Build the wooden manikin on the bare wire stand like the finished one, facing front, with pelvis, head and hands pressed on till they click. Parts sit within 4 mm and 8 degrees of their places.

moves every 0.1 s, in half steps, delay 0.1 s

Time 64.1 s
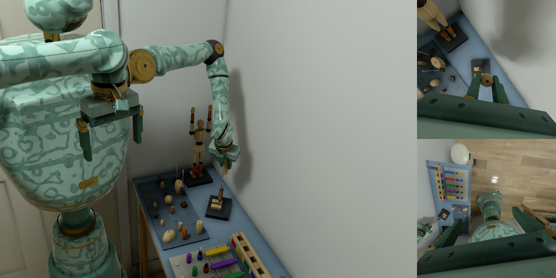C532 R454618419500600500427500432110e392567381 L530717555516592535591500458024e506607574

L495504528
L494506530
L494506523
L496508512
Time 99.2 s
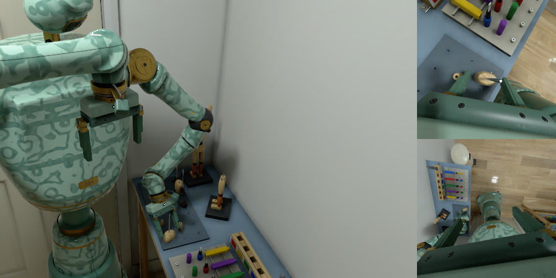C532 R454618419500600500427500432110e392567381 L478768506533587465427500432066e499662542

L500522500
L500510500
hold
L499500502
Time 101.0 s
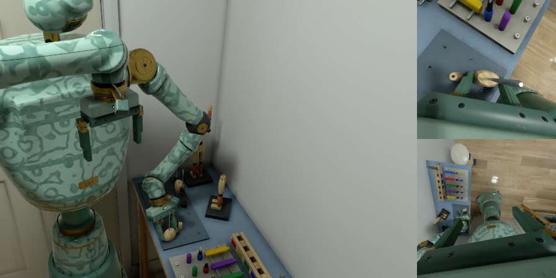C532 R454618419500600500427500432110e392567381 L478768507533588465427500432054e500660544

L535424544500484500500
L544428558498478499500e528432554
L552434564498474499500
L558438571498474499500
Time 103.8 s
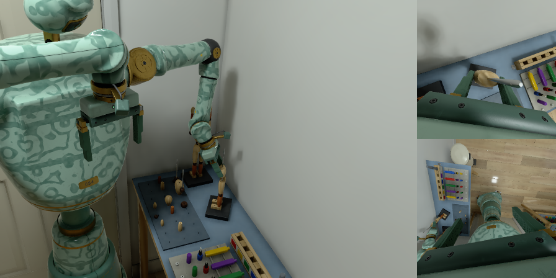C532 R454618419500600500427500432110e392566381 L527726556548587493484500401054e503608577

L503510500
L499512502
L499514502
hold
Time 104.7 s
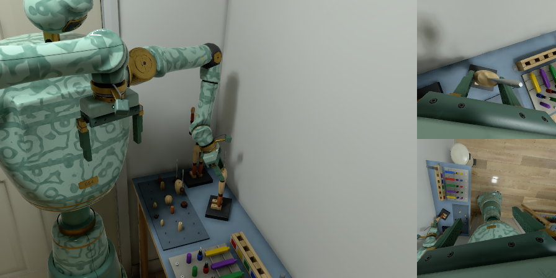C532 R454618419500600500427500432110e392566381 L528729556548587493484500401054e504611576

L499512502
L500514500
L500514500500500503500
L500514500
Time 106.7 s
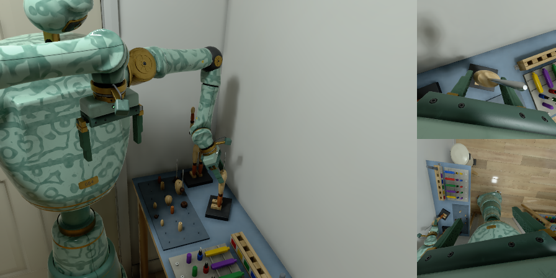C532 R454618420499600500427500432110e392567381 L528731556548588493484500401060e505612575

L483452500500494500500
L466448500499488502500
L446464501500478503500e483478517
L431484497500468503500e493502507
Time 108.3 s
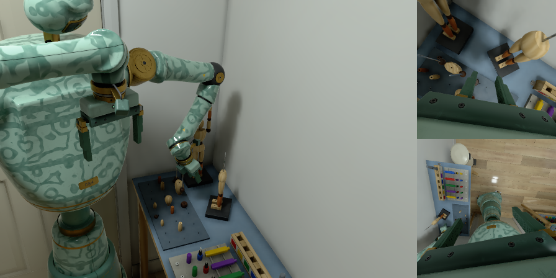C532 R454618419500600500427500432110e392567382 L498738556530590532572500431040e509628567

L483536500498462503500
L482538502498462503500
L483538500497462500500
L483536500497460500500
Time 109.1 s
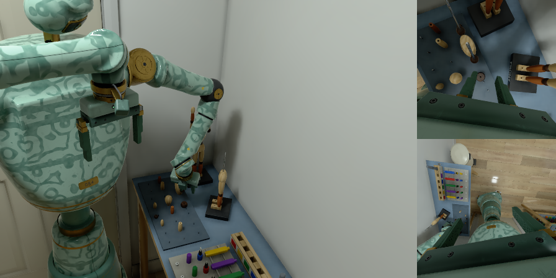C532 R454618419500600500427500432110e392567382 L491755556508591540598500481040e508640559

L484536498497462500500
L485532497498466503500
L488524499499474502500
L491516499498484499500
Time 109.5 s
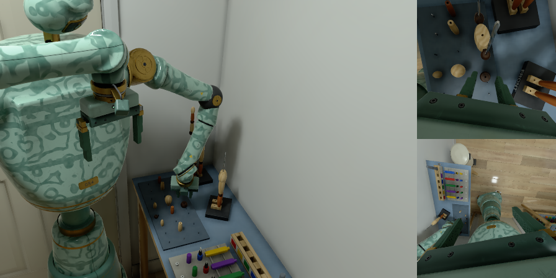C532 R454618419500600500427500432110e392567382 L488762556498592540600500506040e508644556

L496508499498492499500
hold
L500500500
hold
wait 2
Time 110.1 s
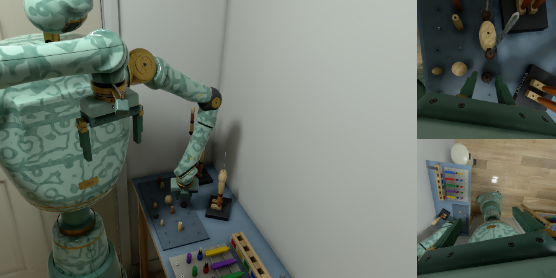C532 R454618419500600500427500432110e392567382 L488763556497592539600500509040e507645556

hold
L503510502
L507522505
L505534503
L503538502
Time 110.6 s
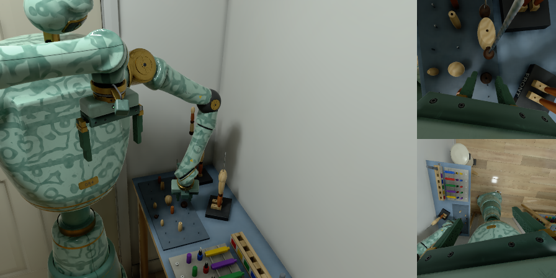C532 R454618419500600500427500432110e392567382 L489767556497592539600500509040e506648554

L500534500
L500522500
L500510500
hold
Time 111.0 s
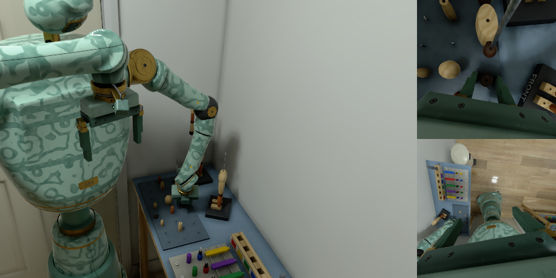C532 R454618419500600500427500432110e392567382 L489772556497592539600500509040e504652551

hold
L499500502500500500460
hold
hold
L500500500
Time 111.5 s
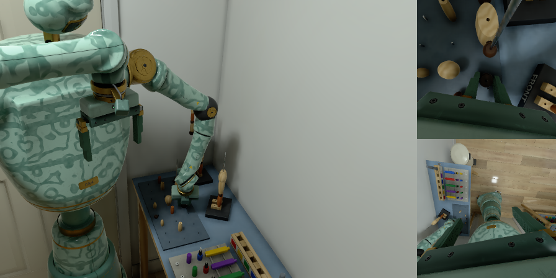C532 R454618419500600500427500432110e392567382 L489773556497592539600500509029e504652551

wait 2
L500486500
L501466498
L512440494
L522418486500504500500
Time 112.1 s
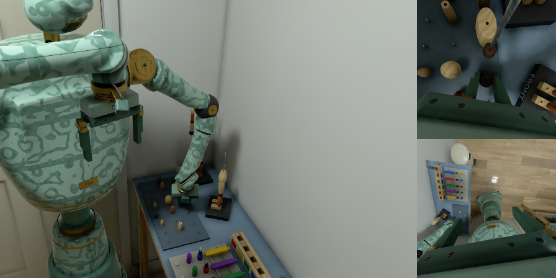C532 R454618419500600500427500432110e392567382 L489768556497592539600500509029e507647555

L532404479502506501500
L539404473502506501500
L546402474500508500500
L551402477500510500500
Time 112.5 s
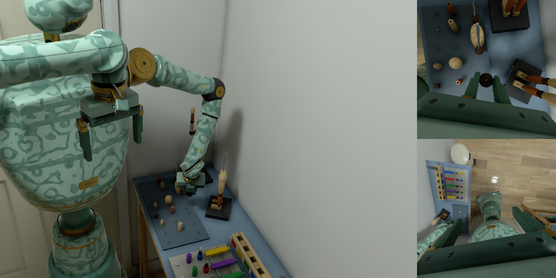C532 R454618419500600500427500432110e392567382 L496748551498592539600500505029e510631562

L553402484500510500500
L554406489500510500500
L558406495500512500500
L559406500502512501500
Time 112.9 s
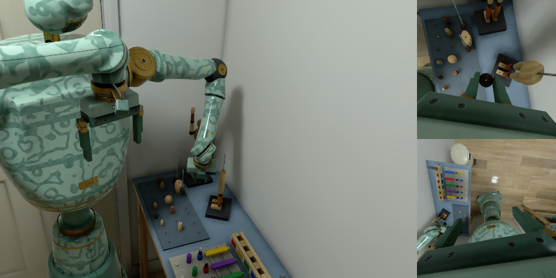C532 R454618419499600500427500432110e392567382 L508728548501592538600500498029e509616570

L563406505502512501500
L563408508500512500500
L561412511501512498500
L555422512501512498500e471468531
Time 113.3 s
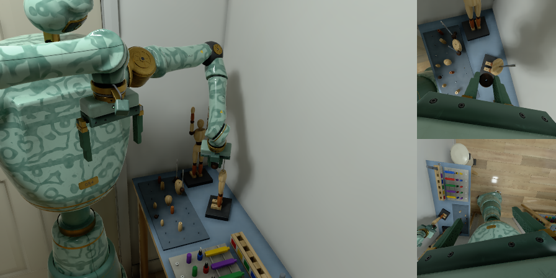C532 R454618419499600500427500432110e392567382 L521708549504592538599500489029e503605577

L544440511500510500500
L529462508
L514484505
L504494501
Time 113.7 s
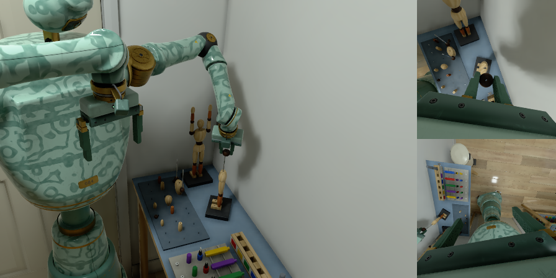C532 R454618420500600500427500432110e392566381 L529697551506592538599500484029e499602581

hold
hold
hold
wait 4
L497502515500502500500
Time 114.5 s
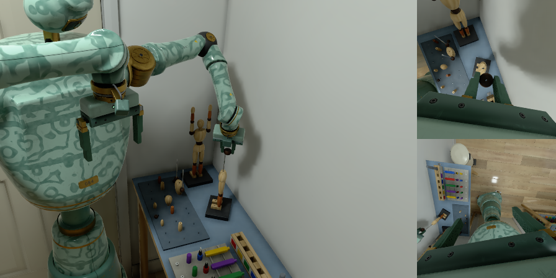C532 R454618419500600500427500432110e392566381 L529697551506592538599500484029e499602581

L494504530
L492504531
L494506523
L498508513
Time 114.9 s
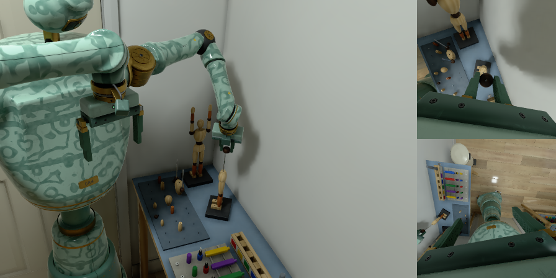C532 R454618420500600500427500432110e392566381 L528698556506592538599500483029e497600583

L499510504
L500514500
L498516499
hold
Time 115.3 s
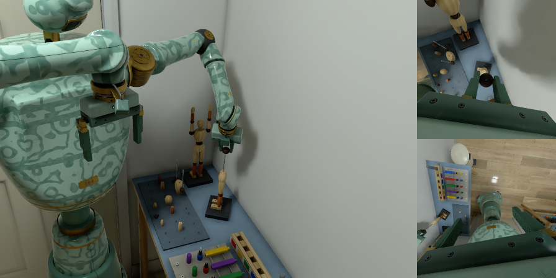C532 R454618419500600500427500432110e392566381 L528700557506592538599500483029e498601582

L500502500
hold
hold
L498512499
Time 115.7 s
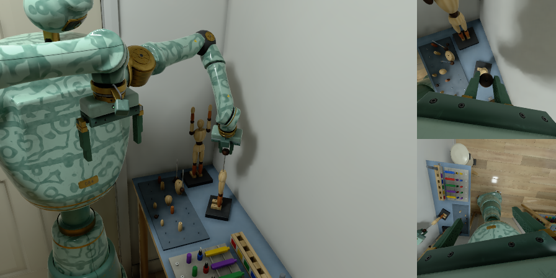C532 R454618419500600500427500432110e392566381 L528701557506592538599500483029e498601582

L498528499
L500550500
L500568500
L500576500
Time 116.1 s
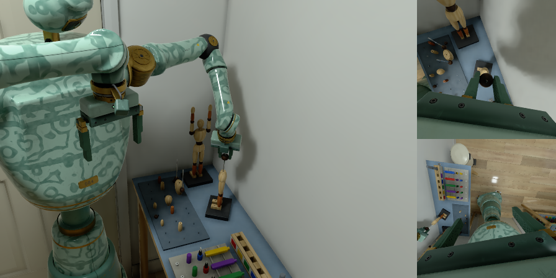C532 R454618419500600500427500432110e392566381 L528711557506592539599501483029e503606578

L501572498
L501552498
L500532500500500500510
L500514500500498500506
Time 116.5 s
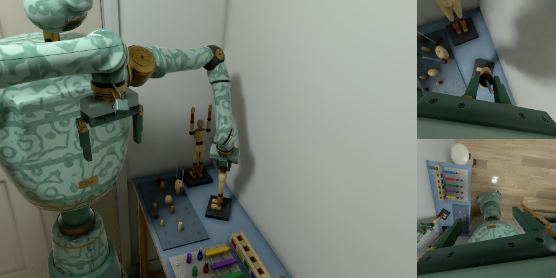C532 R454618420500600500427500432110e392566381 L528723557506592539599501483039e507612572

hold
L500500500
hold
hold
hold
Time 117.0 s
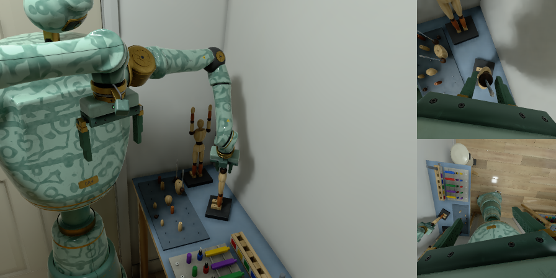C532 R454618419500600500427500432110e392566381 L528724557506592539599501484035e508613572

hold
hold
L498484499
L498464499
L499436502
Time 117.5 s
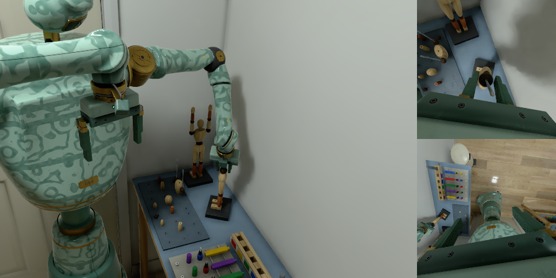C532 R454618419499600500427500432110e392566381 L528722557506592539599500484035e506611573

L498412503500502500500
L495396504501504498500e453448545
L490396507503508500540e446452545
L481416513506516499540
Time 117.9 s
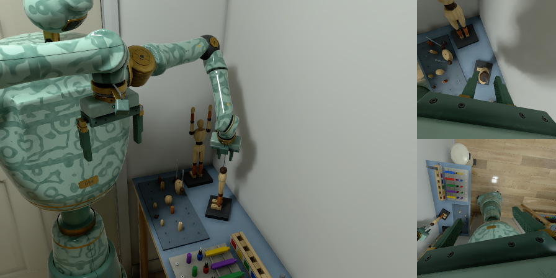C532 R454618419499600500427500432110e392566381 L527703557508592539598500482036e497600582

L471442521508524499540
L464472526510530497535
L459498527511534495500
L458514529511536495500
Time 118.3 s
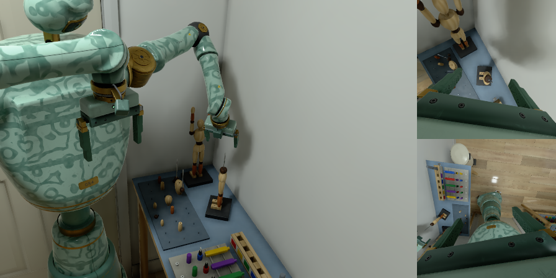C532 R454618419500600500427500432110e392567382 L521693561517589542593500464110e490594587

L456520528511538495500
L453522528511536495500e492498504
L451526527510534493500e498508503
L449532527509536491500
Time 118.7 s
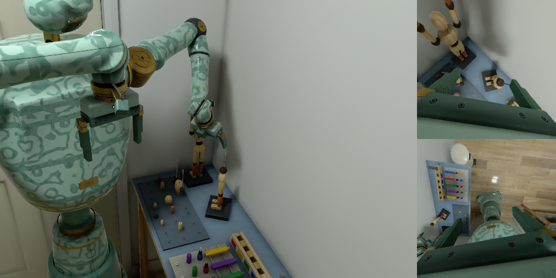C532 R454618419499600500427500432110e392567382 L511697568531585542580500440110e488593588

L444536527509536491500
L441544527509536491500e554544469
L439554528507536490500e572574453
L435568522506532492500e572614441
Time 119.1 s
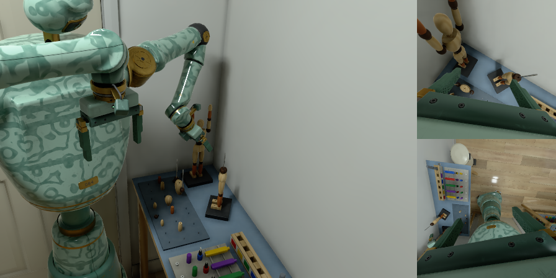C532 R454618420500600500427500432110e392566381 L499706574547580537561500421110e498602582

L437578519505528493500e549640442
L448590515505522493500e518644451
L455600512503516495500e486632468
L467606508502510497500
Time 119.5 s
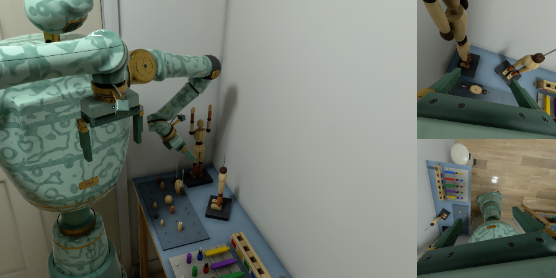C532 R454618419500600500427500432110e392567381 L487724577558576528544500410110e503632572

L478606507501506498500
L488602504500504500500
L494596501
L498572499
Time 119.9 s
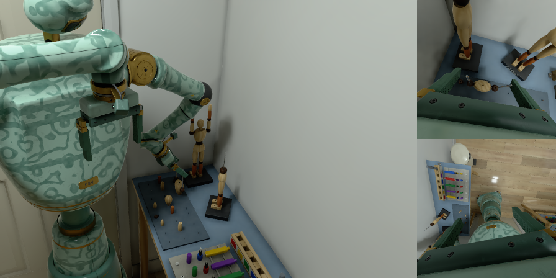C532 R454618419500600500427500432110e392567381 L483746579561575525539499408110e496651565

L498546499
L500520500
hold
hold
